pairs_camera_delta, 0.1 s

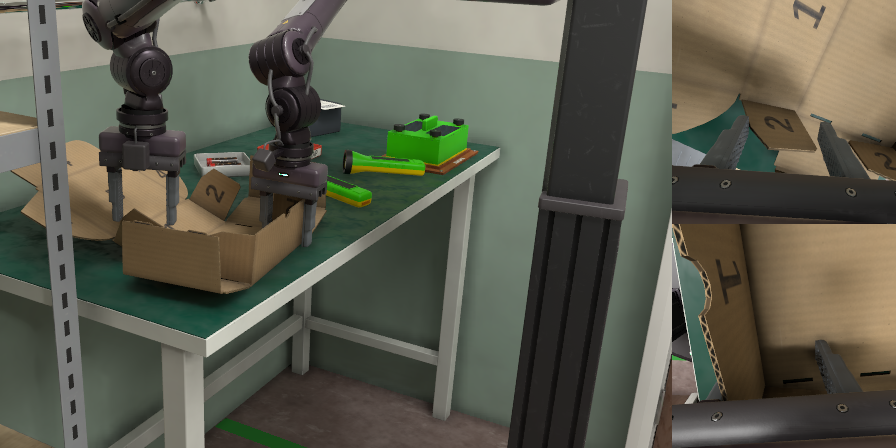R -80 17 1272, -7 94 34, -94 -18 29, 59. L -275 -15 1135, -6 94 34, 100 7 -3, 67. Base. Camera 458, 4 -94 -33

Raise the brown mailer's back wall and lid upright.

R: position x=-2 y=+10 z=+5 rotation rx=-0.6 ry=+0.5 rz=-1.5 grip=+1 | L: position x=+23 y=-3 z=-16 rotation rx=-0.7 ry=+8.4 rz=+1.8 grip=-1 | base forward=+0 left=+0 turn_left=+0.0
